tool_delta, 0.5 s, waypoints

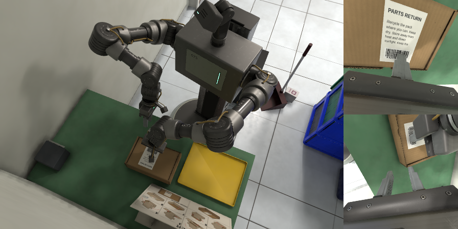R -128 1133 513, -14 93 -35, -35 -38 -86, 36. L -111 1215 404, -20 98 7, -90 -21 38, 0. Base. Camera 1310, -1 90 44, 100 1 0

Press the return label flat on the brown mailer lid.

R500500500 L500498509500500500500 B500500500
